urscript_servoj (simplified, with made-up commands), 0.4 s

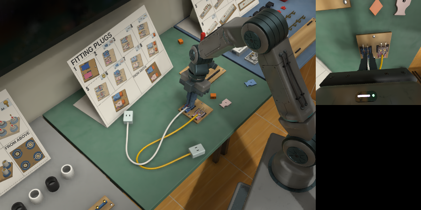R joints 14 29 -11 115 27 41 63, 490 -131 804, 6 20 -98, -95 31 0, 5. Torso joints 412. Base. Camera 147 788 1932, 30 -57 -76, -90 -44 -2
servoj([0.2426, 0.4977, -0.1923, 2.0096, 0.4663, 0.7228, 1.1045])
rq_move(243)
set_torso([0.412])
set_base([0.000, 0.000, 0.0000])

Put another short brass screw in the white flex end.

servoj([0.2479, 0.5138, -0.1860, 2.0129, 0.4764, 0.7045, 1.0926])
rq_move(242)
set_base([0.000, 0.000, 0.0001])
